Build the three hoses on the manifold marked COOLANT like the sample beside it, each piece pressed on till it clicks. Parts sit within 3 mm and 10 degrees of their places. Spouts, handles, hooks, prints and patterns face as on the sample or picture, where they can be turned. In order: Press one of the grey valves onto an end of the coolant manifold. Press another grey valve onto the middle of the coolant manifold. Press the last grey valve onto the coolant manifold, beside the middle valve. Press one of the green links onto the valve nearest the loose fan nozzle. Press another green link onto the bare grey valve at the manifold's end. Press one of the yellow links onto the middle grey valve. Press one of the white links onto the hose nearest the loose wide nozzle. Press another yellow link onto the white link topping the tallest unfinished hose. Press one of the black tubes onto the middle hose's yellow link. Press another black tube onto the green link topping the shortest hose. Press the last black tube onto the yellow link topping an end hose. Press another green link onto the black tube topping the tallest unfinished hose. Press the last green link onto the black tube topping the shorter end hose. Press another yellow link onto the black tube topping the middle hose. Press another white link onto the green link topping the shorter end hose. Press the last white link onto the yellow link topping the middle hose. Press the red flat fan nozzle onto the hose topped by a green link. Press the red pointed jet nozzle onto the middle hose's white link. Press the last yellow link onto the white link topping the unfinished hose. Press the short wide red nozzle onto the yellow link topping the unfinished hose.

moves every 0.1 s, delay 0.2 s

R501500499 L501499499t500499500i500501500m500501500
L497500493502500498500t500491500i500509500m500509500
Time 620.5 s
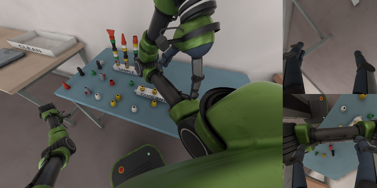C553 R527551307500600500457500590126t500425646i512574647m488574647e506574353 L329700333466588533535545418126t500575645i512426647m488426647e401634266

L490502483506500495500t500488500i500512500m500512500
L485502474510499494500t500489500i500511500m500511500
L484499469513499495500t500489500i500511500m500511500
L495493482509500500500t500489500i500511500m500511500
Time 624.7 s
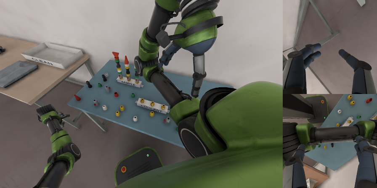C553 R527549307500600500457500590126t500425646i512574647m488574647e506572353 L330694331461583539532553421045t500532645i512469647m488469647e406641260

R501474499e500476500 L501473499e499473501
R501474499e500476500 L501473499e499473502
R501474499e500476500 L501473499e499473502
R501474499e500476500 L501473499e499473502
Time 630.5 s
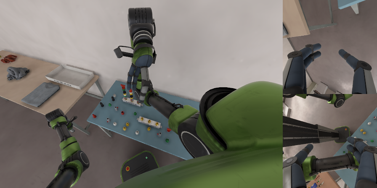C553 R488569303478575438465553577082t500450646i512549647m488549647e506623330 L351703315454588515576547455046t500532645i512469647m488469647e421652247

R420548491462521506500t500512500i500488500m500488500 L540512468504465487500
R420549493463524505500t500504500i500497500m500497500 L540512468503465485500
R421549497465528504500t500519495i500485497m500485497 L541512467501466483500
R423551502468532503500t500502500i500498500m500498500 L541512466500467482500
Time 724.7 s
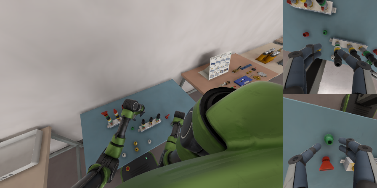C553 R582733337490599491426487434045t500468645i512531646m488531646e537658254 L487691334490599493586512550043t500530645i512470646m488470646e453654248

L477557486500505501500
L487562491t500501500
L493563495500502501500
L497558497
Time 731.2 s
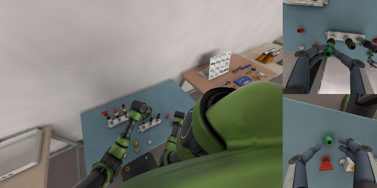C553 R582733337490599492426487434045t500468645i512531646m488531646e537658255 L505687330490599494589512543013t500514643i512485645m488484645e459652251

Lt500466478i500529486m500530485
Lt500471483i500525489m500526488
L500497498t500469481i500526488m500527487
R500501499t500504500i500496500m500496500 Lt500474486i500521491m500522491
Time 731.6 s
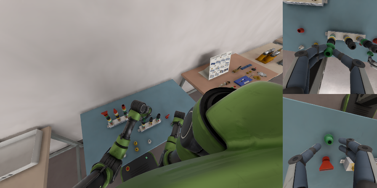C553 R582732337490599492426487434045t500468645i512531646m488531646e537658254 L505687330490599494589512543013t500514643i512484645m488484645e459653250

R500509499t500512500i500489500m500488500 L500498499t500491496i500508497m500508497
R500517499i500489500 Lt500501500i500499500m500499500
R500521499500501499500t500511500i500489500m500488500 L500490497t500502500i500498500m500498500
R500519499t500510497i500492498m500492498 L501482493500501500500t500502500i500497500m500497500
R500512499t500502500i500498500m500498500 L503486479500505500500t500503500i500497500m500497500
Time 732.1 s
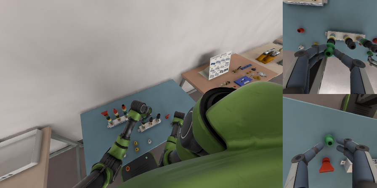C553 R582736337490599491426487434025t500478645i512521646m488521646e537658255 L505686330490599494589511543017t500517644i512483645m488482646e459653250

R500505498500500500500t500506498i500496499m500495499 L502500463500508500500t500512501i500489501m500489501
Rt500515494i500488496m500487495 L496517453500511501500t500512502i500489501
R500498498t500526486i500479491m500477490 L487528451500512501500t500510502i500491501m500491501
R500490499t500528484i500477489m500475488 L479535454500514501500t500506501i500495501
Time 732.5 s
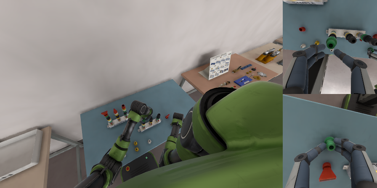C553 R582740337490599491425487435017t500483644i512517646m488517646e538658256 L506683322490599495592511538030t500524644i512477646m488476646e456655244

R499478500t500526486i500478491m500476490 L474539457500515500500
R498464500t500525487m500477490 L471541461501515500500
R496454500t500522489i500480492m500478491 L472543462501516500500i500499500
R492447500t500517493i500485494m500483493 L475544462500516501500
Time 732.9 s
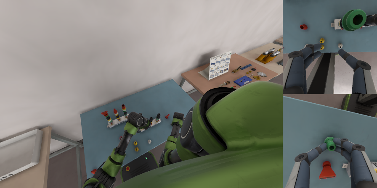C553 R582736338490599491425487435014t500485643i512516645m488517646e537658255 L499696307488599497597512522045t500532646i512470647m488470647e448658228

R486444502t500518492i500484494m500482493 L479546462500517501500
R479445504t500521490i500482492m500480491 L485549463500518501500
R473448505t500523488i500480491m500478490 L491550465500518500500
R466452506t500523489m500479491 L496547469500517500500
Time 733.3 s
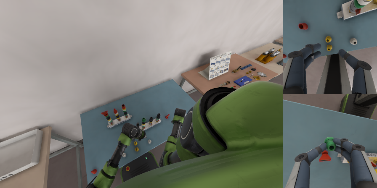C553 R578715339491599492425487435014t500485644i512516646m488516646e537657252 L490714292487599500599513499045t500532646i512469647m488470647e441659215

R461456507i500481492 L500541475500515500500
R457460509 L501533483501511500500
R454463510 L502524489500508500500
R452466510t500522490 L501514495500505500500
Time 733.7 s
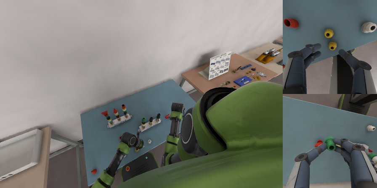C553 R567701341491599492425488435014t500485644i512516646m488516646e540657252 L489728284487599502598513482045t500532646i512469647m488470647e439658210

R452469510
R454477509
R459486508
R471498505
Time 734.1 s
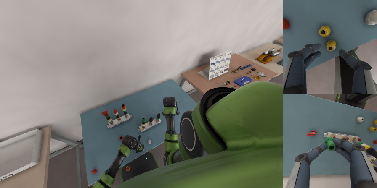C553 R549689345491599492425488435014t500485644i512516646m488516646e544658256 L490733282487599503596513476045t500532646i512469647m488470647e439658210

R483507503t500516493i500486494m500484493
R492508501t500514495i500487495m500485494
hold
hold
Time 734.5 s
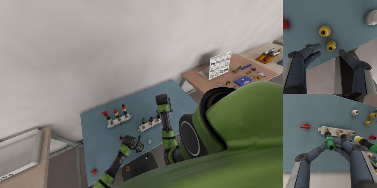C553 R541689347491599491425487435014t500485644i512516646m488516646e545658259 L490733282487599503596513476045t500532646i512469647m488470647e439658210

hold
R501504498501500500500t500517492i500485494m500484493
R502509499502500499500t500525487i500479491m500477490
R502513499t500526486i500478490m500476489
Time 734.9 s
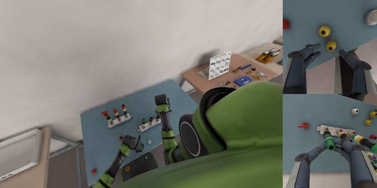C553 R540690347490599492425487435014t500484644i512516646m488516646e545658259 L490733282487599503596513477045t500532646i512469647m488470647e439658210

R501514499t500526486
R500515499501500500500i500477489
R500516500
R500517501
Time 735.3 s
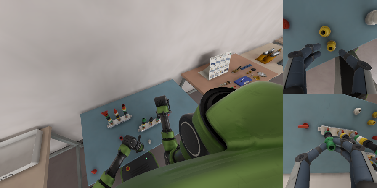C553 R541694347491599493425489435014t500485644i512516646m488516646e545658257 L490733282487599503596513477045t500532646i512469647m488470647e439658211

R500517501
R500518500t500530482i500475489m500474488 L500500499
Rt500534479i500472487m500471486
R501514500t500536475i500469484m500467483
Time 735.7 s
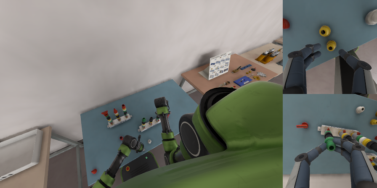C553 R541697349491599494425489434013t500486643i512516645m488516645e546658258 L490733283487599504596513477045t500532646i512469647m488470647e439658212

R501509500
R501504500
R501499499
R501497499
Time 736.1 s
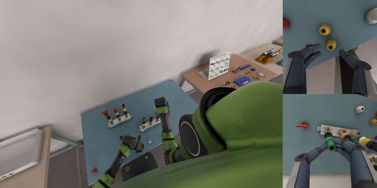C553 R541697348490599493425488434013t500486643i512516645m488517645e545658258 L490733283487599504596513477045t500532646i512469647m488470647e439658211

hold
Rt500534477i500471486m500469485
hold
Rt500536475i500469484m500468483
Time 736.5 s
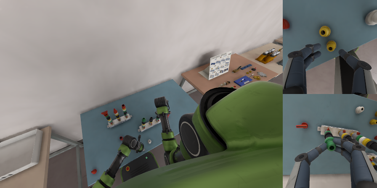C553 R541697348491599493425488435013t500486643i512516645m488516645e545658257 L490732282487599503596513477045t500532646i512469647m488470647e439658210

Rt500529483i500476489m500475489 L500501499t500496500i500505500m500504500
R500499499t500510495i500491497m500491497 L501509499t500488500i500512500m500512500
R501498499t500499500i500501500m500501500 L502518498t500488500i500512500m500512500
R502490499500501500500t500498500i500502500m500502500 L502521498i500508500m500508500
R506480497500504500500t500498500i500503500m500503500 L501519498t500489496i500510497m500509497
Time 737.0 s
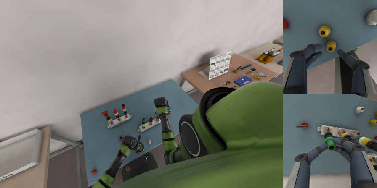C553 R541697348491599493425489435017t500484644i512517645m488518646e545658257 L490736282487599503596513477025t500522646i512479647m488479647e439658211

R519477490500509500500t500497500i500504500m500503500 L500512499t500497500i500504500m500504500
R535482482500515500500t500487501i500511500m500511500 Lt500488496i500509497m500510497
R548492475499520500500t500487502i500511501m500511501 Lt500478490i500518493m500519493
R555499471499522500500 L501499499t500469482i500525488m500526488
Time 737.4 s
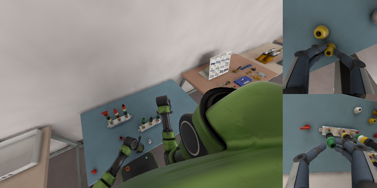C553 R547691345490599494420488442025t500479644i512522645m488522646e545658256 L490740282487599503596513477017t500517645i512483646m488483646e439658212

R557503470499523500500t500495501 L503490500t500473485i500522490m500523489
R558505470499523500500t500497500 L508480501t500476487i500521491m500522490
R558506470499523500500t500498500 L521472506t500478489i500520491m500521491
R557507471499523500500i500501500 L535470511
